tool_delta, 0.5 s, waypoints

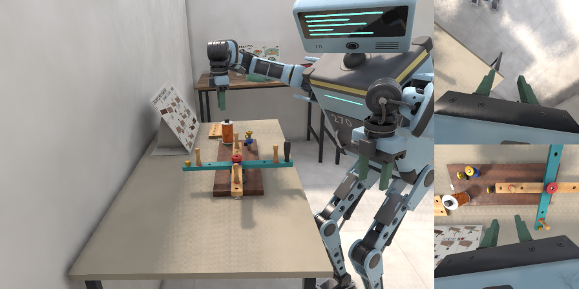R -7 346 1222, -1 100 -1, 16 -1 -99, 34. L 350 406 689, 0 100 0, 45 0 -89, 48. Base. Camera 617, -3 38 92, 100 7 0

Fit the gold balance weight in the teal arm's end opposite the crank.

R566448495500501465500 L500500500500500500500 B500500500
